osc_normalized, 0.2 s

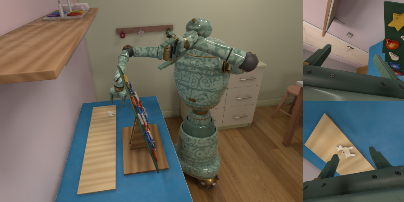R 498 -420 93, 9 -19 -98, -29 94 -21, 79. L 629 76 562, 97 -17 -16, -20 -29 -94, 110. Base. Camera 1391 612 862, -68 -54 -49, -61 79 -4

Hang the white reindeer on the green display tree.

[0.087, -0.186, -0.087, 0.169, 0.074, -0.082, -0.43, 0.000, 0.000, 0.000, 0.000, 0.000, 0.000, -1.00, 0.000, 0.000, 0.000]
